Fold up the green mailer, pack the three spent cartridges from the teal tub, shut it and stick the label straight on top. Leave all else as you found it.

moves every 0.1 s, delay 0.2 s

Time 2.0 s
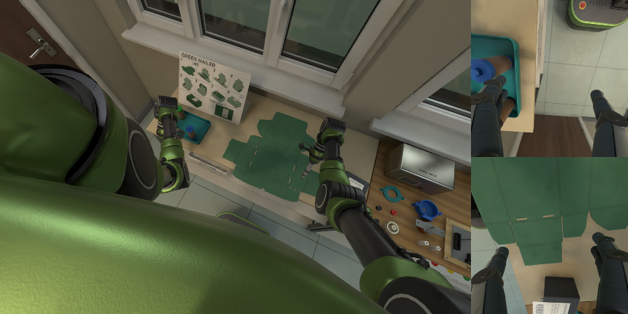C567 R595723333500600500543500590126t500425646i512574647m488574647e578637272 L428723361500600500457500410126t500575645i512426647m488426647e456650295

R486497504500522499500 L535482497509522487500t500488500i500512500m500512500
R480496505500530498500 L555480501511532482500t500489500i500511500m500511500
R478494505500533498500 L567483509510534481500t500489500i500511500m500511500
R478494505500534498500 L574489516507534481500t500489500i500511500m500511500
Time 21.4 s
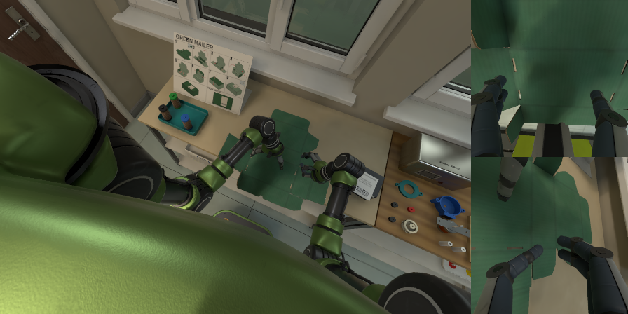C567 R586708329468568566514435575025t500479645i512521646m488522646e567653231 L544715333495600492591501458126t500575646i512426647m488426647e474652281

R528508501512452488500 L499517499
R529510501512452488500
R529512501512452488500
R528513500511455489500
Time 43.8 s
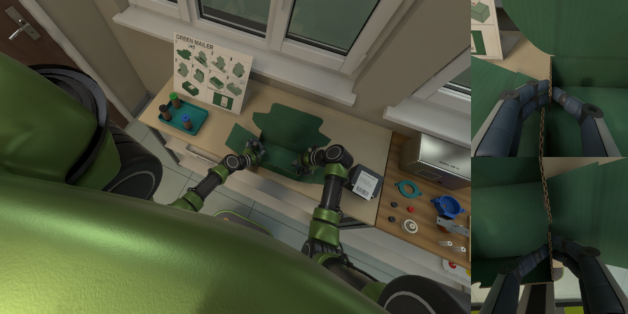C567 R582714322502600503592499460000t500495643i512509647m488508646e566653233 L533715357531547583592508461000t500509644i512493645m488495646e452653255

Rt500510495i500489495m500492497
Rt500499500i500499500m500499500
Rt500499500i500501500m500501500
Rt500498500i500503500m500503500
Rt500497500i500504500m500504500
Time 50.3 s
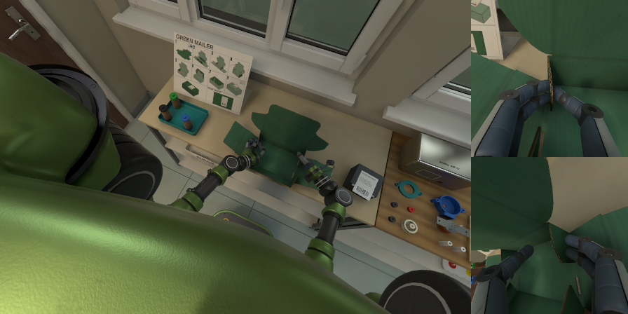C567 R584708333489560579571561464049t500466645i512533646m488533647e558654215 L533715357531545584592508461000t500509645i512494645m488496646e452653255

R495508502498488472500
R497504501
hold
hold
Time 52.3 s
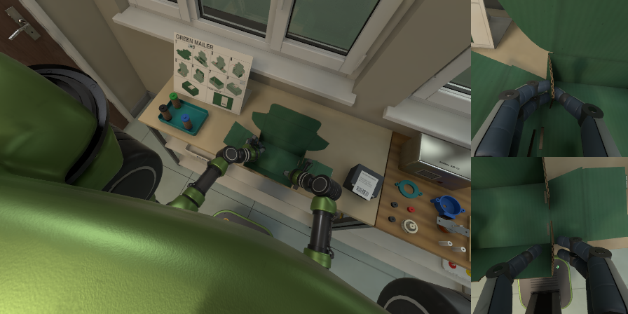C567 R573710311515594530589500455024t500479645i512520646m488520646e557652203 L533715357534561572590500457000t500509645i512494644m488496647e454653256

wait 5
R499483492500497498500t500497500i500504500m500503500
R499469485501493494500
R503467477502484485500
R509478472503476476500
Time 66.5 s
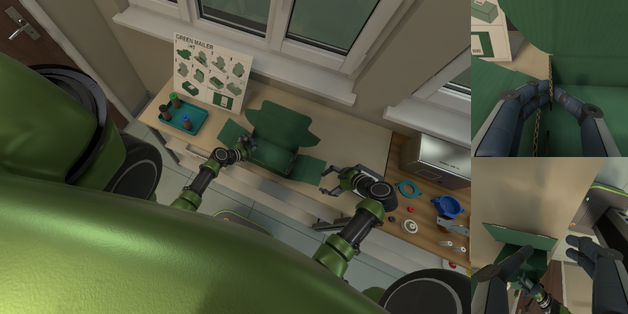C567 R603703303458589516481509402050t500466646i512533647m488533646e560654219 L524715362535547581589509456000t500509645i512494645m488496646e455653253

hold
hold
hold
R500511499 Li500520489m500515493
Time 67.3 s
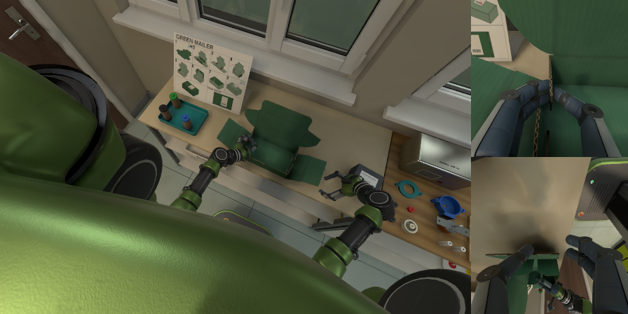C567 R606711302454586523461503408050t500466646i512533647m488533646e559654218 L524715362535547581589509456000t500509645i512494645m488496646e455653253

R478501511501499498500
R470485517506495493500
R468478521511489488500
R471481524518483481500
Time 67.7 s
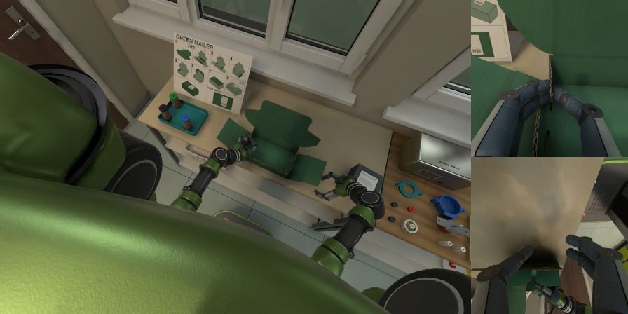C567 R602716304454586523462504408050t500466646i512533647m488533646e558654218 L524715362535547581589509456000t500509645i512494645m488496646e455653253

R475488526522479476500
R479495527525477473500
R482497527526476472500
R485498527526476472500 Lt500480490i500520488
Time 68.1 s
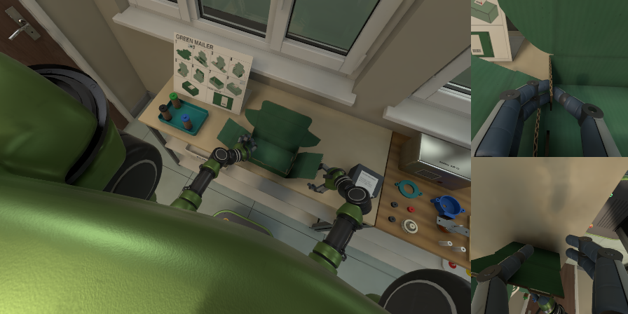C567 R593710312468589532483528405050t500466646i512533647m488533646e555654212 L524715362535547581589509456000t500509645i512494645m488496646e455653253

R487498528526476472500
R487497529526476472500
R486494530527476473500
R483492531529477477500
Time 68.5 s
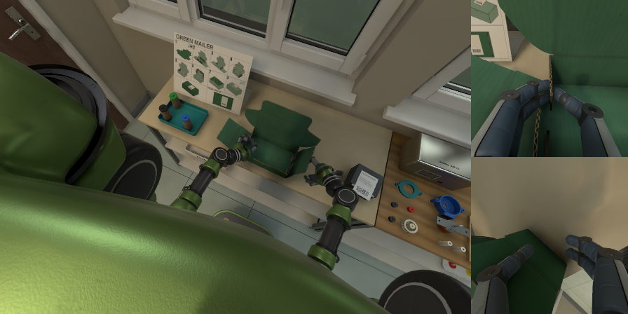C567 R588710323486584553525555420050t500466646i512533647m488533646e554653209 L524715362535547581589509456000t500509645i512494645m488496646e455653253

R480492531529480483500t500499499
R485493523522486490500
R490496513513492495500
Rt500495501
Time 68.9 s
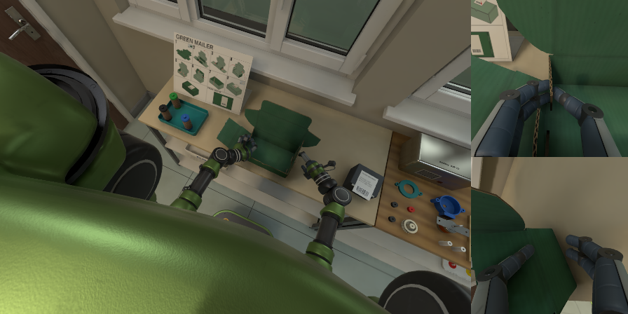C567 R583707333488567573553566447046t500470644i512533647m488533646e557654213 L524715362535547581589509456000t500509645i512494645m488497646e455653253

Rt500494501 Li500522488m500513494
Rt500493502
Rt500492502
Rt500492502
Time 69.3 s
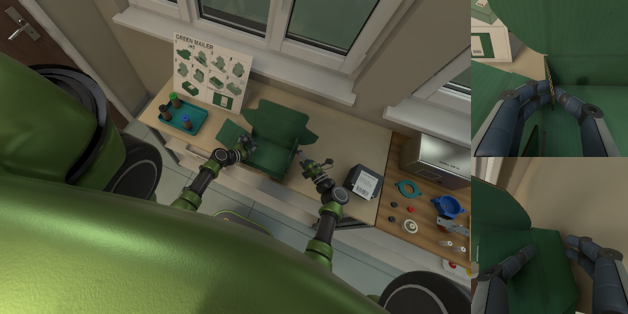C567 R582706334487564576556568452046t500470644i512533647m488533646e557654213 L524715362535546582590509457000t500510645i512493645m488497646e455653253

Rt500492501
Rt500492501
hold
Rt500492501
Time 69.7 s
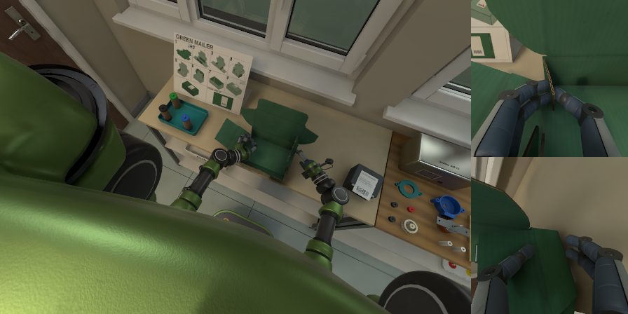C567 R582706334487564576556568452049t500468645i512533647m488533646e557654213 L524715362535545582590509457000t500510645i512493645m488498646e455653253

hold
Rt500492501 Li500523486m500511494
hold
hold
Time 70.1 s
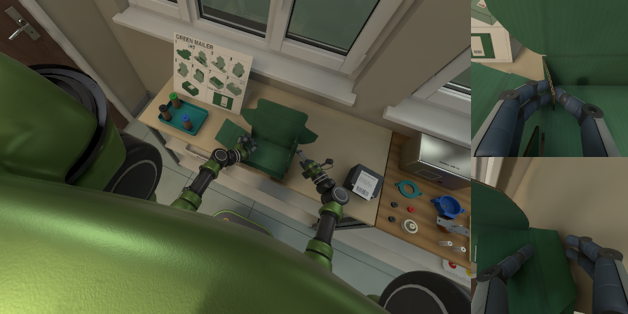C567 R582706334487564576556568452050t500466645i512533647m488533646e557654213 L524715362535545582590509457000t500510645i512493645m488498646e455653253

R514500493496498497500t500503501i500494500m500494500
R529499485493496494500t500511500i500488500m500488500
R543497475489493490500t500503500i500498500m500498500
R548495467485492487500t500513496i500491498m500491498
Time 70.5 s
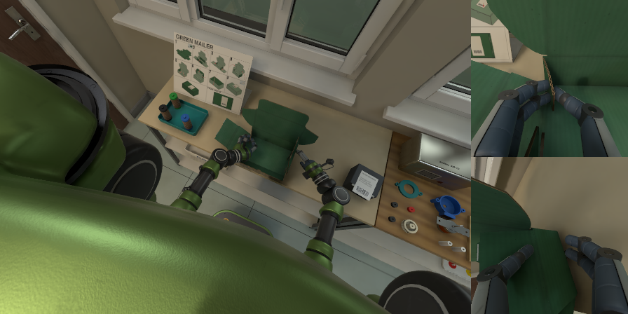C567 R583706333487565575557567452046t500467646i512531647m488530646e557654214 L524715362535545582590509457000t500510645i512493645m488497646e455653253

R548493460482490483500t500523492i500483495m500483495 L500501499496500500500
R544489455479490481500t500529487i500477492m500477492 L500501500492499500500
R527475454479492481500t500521491i500481494m500482494 L500500500488498500500
R504461457481496483500t500486507i500509504m500509504 L500500500487497501500
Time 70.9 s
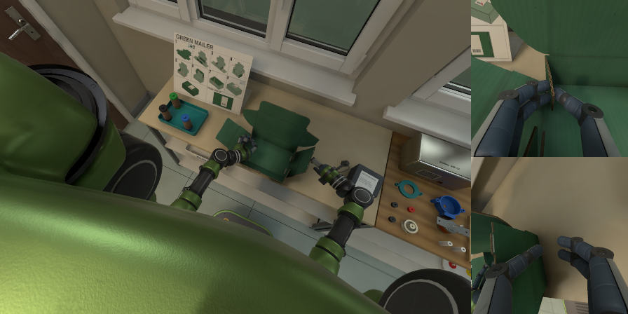C567 R598705323491577563570550450011t500487641i512516644m488516644e558654216 L524716362535547581590508456000t500510645i512494645m488497646e455653253

R474456465483498484500t500481509 L500500500487497501500
R450461475485499485500t500482508m500513505 L500500500488498500500t500479489i500521489m500512495
R434476488487496486500
R426492498488494488500 L499502499495500500500
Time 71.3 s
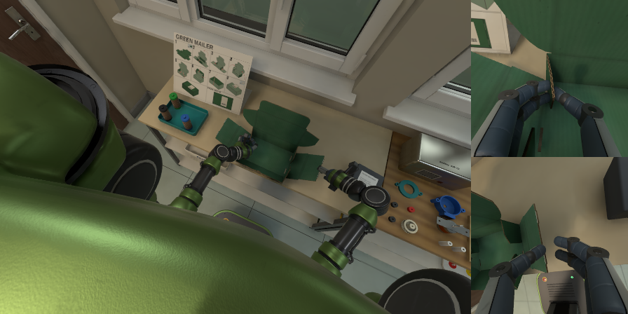C567 R599695310503589546580525446017t500483644i512518646m488518645e554654213 L524715362533557575591502459000t500510645i512494644m488496646e455653254

R426509510489490491500
R431522518489488494500 Li500520489m500514493
R448534522491489496500
R465540522493492498500
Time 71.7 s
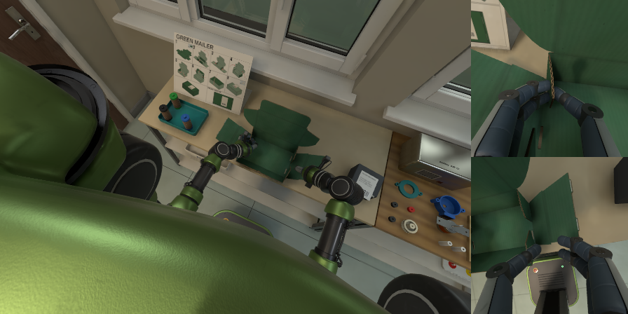C567 R574693311513594533587505451025t500478646i512521646m488521646e556652202 L524715362533561572591500459000t500510645i512495644m488496647e456653255

R483542519496495499500 L500502499
R495538514
R500527508
hold
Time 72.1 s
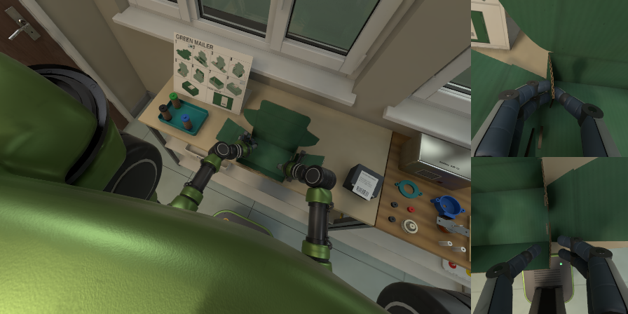C567 R565705316513595527590500457025t500478646i512521646m488521646e560653207 L524715362533561572591500459000t500510645i512495644m488496647e456653255

hold
Li500519490
hold
hold
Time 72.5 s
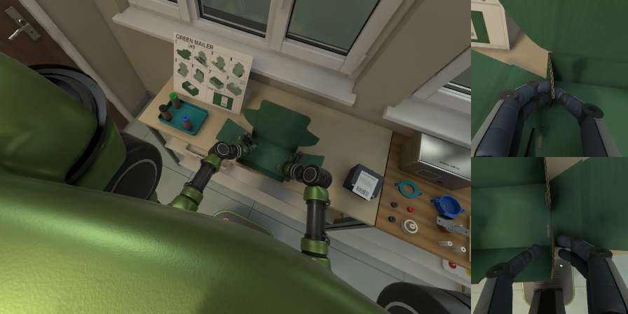C567 R565710318513595527591500458025t500478646i512521646m488521646e560654210 L524715362533561572591500459000t500510645i512495644m488496647e456653255

R499500497499501500500t500505500i500495500m500495500
R497500495498501500500
R497500495t500506500
Rt500505500i500495500m500495500
Rt500505500i500495500m500495500
Rt500506500i500495500m500495500
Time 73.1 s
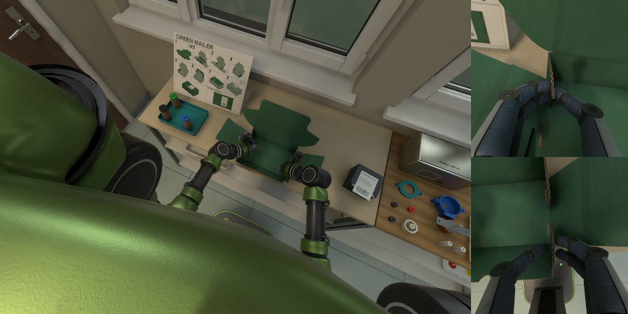C567 R565710317513596526590499457014t500485646i512516646m488516646e560654209 L524715362533561572591500459000t500510645i512495644m488496647e456653255

R500499499t500506500i500495500m500495500
Rt500506500i500495500m500495500
R501500501497501501500t500505500i500495500m500495500 L499502499
R502500504494501503500t500501500i500499500m500495500 L497502500
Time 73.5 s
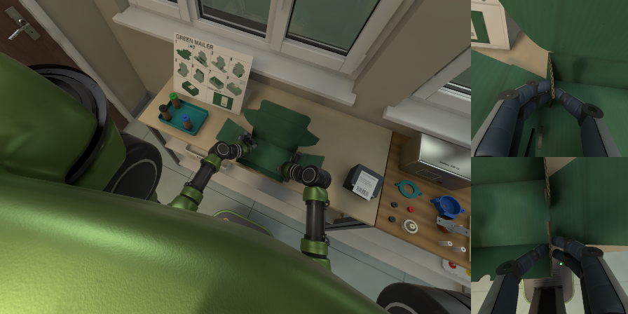C567 R565710317513596526590499457003t500491646i512511647m488510647e560654209 L524715362533561572591500459000t500510645i512495644m488496647e456653255

R504501507490501505500t500506497i500496498m500496498 L496502501500501500500i500518491m500515493
R505502509488500506500t500514492i500489495m500490495 L496501501500502500500
R505503511485500507500t500522487i500484492m500484492 L496501502
R505503512485500508500t500522487i500482491m500483491 L495501502500502500500
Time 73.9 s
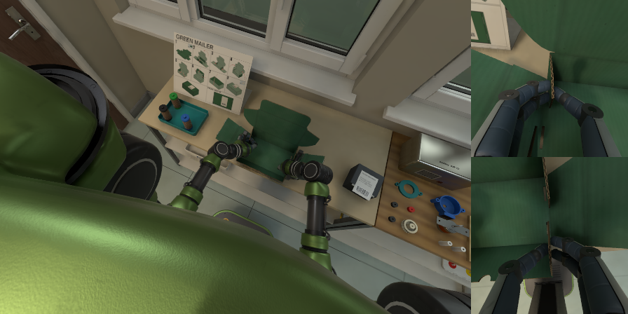C567 R565710318509598517590499456000t500493645i512509647m488508647e561654216 L523715362533561572591500458000t500510645i512495644m488496647e456653255

R506504512488501506500 L495501502500502500500
R506505511 L495501502500502500500
R505507510 L497501502
R505508509 L499501502i500517491m500516491
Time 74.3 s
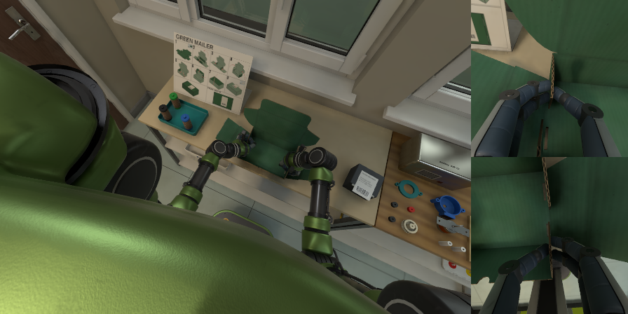C567 R567711321503600504590499456000t500494644i512509646m488508646e563654226 L522715363535560572590500457000t500509645i512495644m488495647e457653255

R504508508
R504508507 L500502502
R503507505501501500500
Rt500519489 L500502501
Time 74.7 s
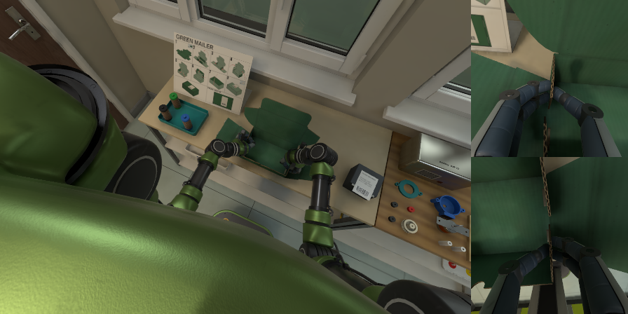C567 R568713324502600502590499456000t500495644i512509647m488508645e564654231 L522715364536560572590500456000t500509645i512495644m488495647e457653255

hold
hold
hold
R500503501501498500500 L498503498501499500500
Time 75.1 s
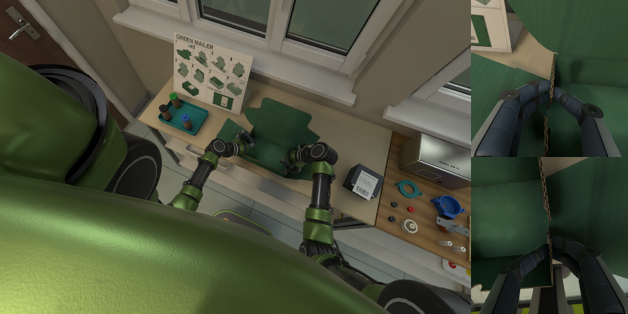C567 R569714325502600502589499455000t500495644i512509647m488508645e565653232 L522715364536560572590500456000t500509645i512495644m488495647e457653256

R501504502501497500500 L496504496502498499500
R501504503i500481490 L497505495508498499500
L498505495513499499500
L498505496518500499500
L498504497519500499500
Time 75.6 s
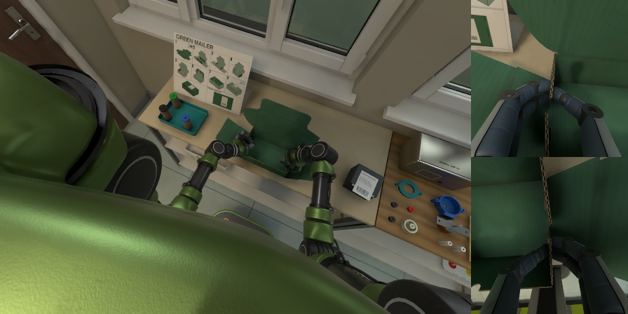C567 R569714326501600502590500457000t500494644i512509647m488508645e565653233 L521715363535558574590501457000t500509645i512495644m488495647e457653254

L498503498515500499500
hold
Lt500479488i500515493m500517491
hold
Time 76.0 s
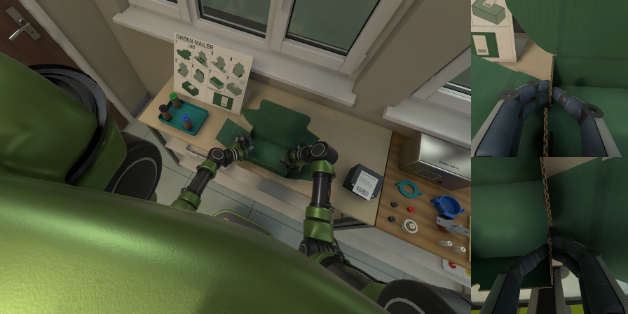C567 R569714326501600502591500458000t500494644i512509647m488508645e565653234 L521715363536544583590507457000t500509645i512494645m488496646e456653253

hold
hold
Rt500510495i500490495m500492497
Rt500501500i500499500m500499500
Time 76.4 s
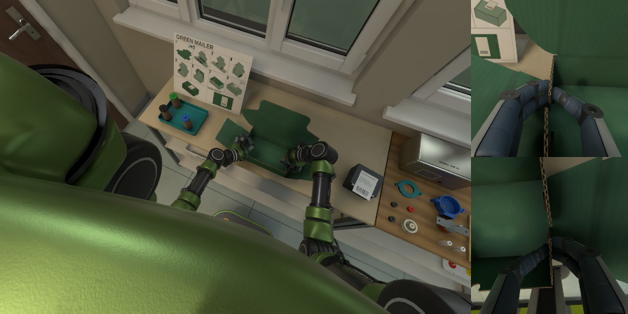C567 R569714326501600502591500457000t500494644i512509647m488508645e565653234 L521715363535544583590508458000t500509644i512494645m488496646e455653252

Rt500499500i500501500m500501500
Rt500497500i500503500m500502500
R500502500t500497500i500504500m500503500
Rt500491500i500508500m500509500
Rt500482501i500515500m500517501
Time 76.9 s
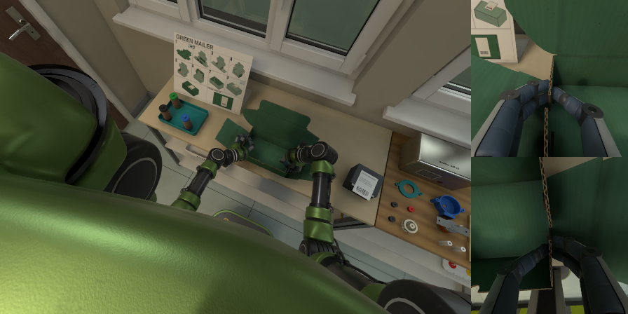C567 R569715326501600502591500458002t500491644i512511647m488510646e565653234 L521714363535544583590509457000t500509644i512494645m488496646e455653252

Rt500478501i500519500m500521501
Rt500483501m500515501 L500506499
hold
Rt500496500
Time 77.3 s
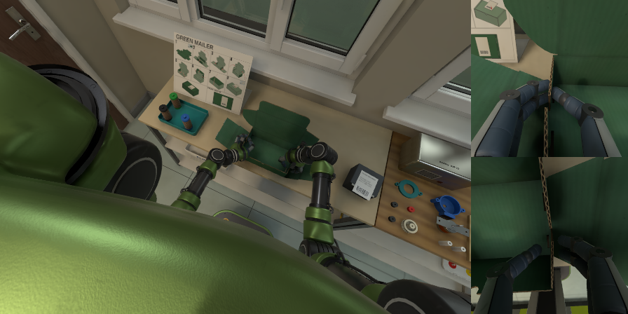C567 R569715326501600503591500458032t500476646i512524647m488525647e565653233 L521715363535544583590509458000t500509644i512494645m488496646e455653252

hold
hold
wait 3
R500492500
R500478500
